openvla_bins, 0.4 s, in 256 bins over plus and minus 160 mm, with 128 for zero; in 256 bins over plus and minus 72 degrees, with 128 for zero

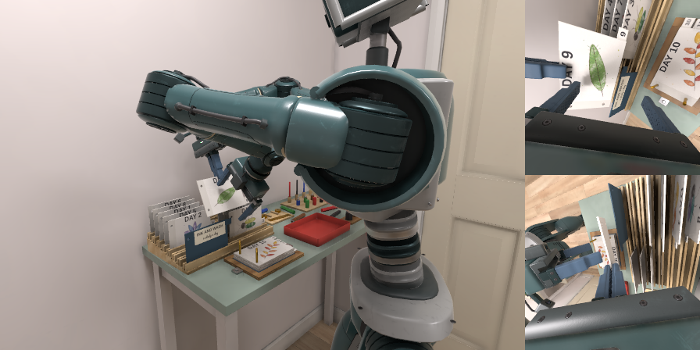R -129 1 928, 31 95 -5, -68 26 69, 2. L -85 67 873, -51 61 62, 54 78 -32, 110. Base. Camera 452, -1 -97 -23

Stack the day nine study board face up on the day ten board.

143 126 146 116 131 115 0 114 113 134 140 124 139 255 128 128 128
